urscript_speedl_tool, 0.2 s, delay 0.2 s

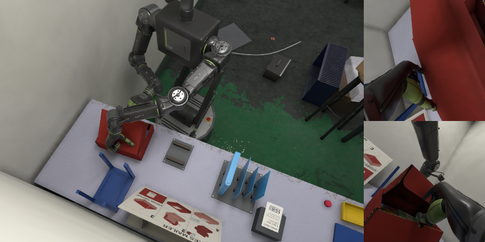R -244 1154 618, -50 51 -70, -29 -86 -42, 26, tips 15 18 124, 15 73 124, 7 44 74, -10 40 66, -21 39 60. L -285 1181 455, 47 83 -28, 88 -46 13, 63, tips 15 10 124, 16 -93 127, 7 -43 74, -10 -40 66, -22 -39 60. Base. Camera 1280, 1 89 46, 100 -1 0

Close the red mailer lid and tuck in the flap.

speedl(in_tool([0.000, 0.000, 0.000, 0.00, 0.00, 0.00]), a=5) # right
rq_move(187) # right
set_thumb([0.000, 0.000, 0.000]) # right
set_index([-0.001, 0.009, 0.001]) # right
set_middle([0.000, 0.000, 0.000]) # right
set_ring([0.000, 0.000, 0.000]) # right
set_little([0.000, 0.000, 0.000]) # right
speedl(in_tool([0.000, 0.000, 0.000, 0.00, 0.00, 0.00]), a=5) # left
rq_move(92) # left
set_thumb([0.000, 0.000, 0.000]) # left
set_index([0.000, 0.000, 0.000]) # left
set_middle([0.000, 0.000, 0.000]) # left
set_ring([0.000, 0.000, 0.000]) # left
set_little([0.000, 0.000, 0.000]) # left
set_base([0.000, 0.000, 0.00])
